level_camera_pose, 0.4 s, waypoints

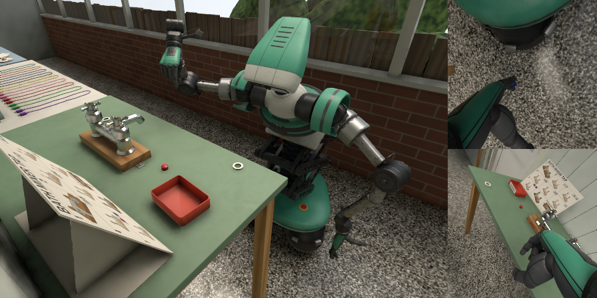R -203 386 1051, 0 100 1, -16 1 -99, 18, tips 15 24 124, 15 70 125, 6 44 74, -10 40 66, -21 39 59. L 561 1148 780, 67 67 -34, 63 -74 -22, 96, tips 14 36 106, 28 -137 104, 4 -124 121, -13 -131 105, -31 -125 83. Base. Camera 1380, -2 56 83, 100 4 0
R449596513500600501484501401018t500500500i500500500m500500500r500500500l500500500 L640787445567567466563426478096t500500500i500500500m500500500r500500500l500500500 B500500500

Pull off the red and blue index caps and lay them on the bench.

L639771436570566474565425486096i497501500m504496498l499500500
